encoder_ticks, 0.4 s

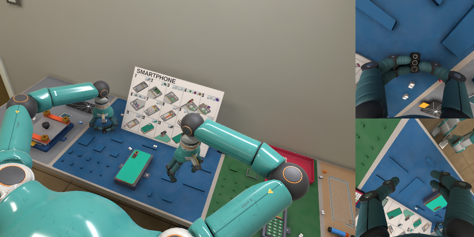R joints 125 72 -79 121 108 -88 -60, 423 -146 127, 1 1 -100, -73 69 0, 65, tips 0 -42 146, 12 40 146, -12 40 146. L joints 104 67 -79 77 95 -83 -25, 603 300 -1, -1 2 -100, -53 85 2, 14, tips 0 16 129, 12 -15 130, -12 -15 130. Torso joints 380. Base. Camera -161 -262 881, 73 20 -65, 34 -94 9
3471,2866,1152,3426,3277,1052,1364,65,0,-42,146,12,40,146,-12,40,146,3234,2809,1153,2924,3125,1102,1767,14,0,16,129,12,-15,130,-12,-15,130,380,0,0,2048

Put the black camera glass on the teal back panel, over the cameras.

3471,2866,1152,3426,3278,1052,1364,65,0,-41,146,12,41,147,-12,41,146,3241,2813,1156,2928,3127,1091,1768,0,0,14,128,12,-12,129,-12,-13,129,380,0,0,2048
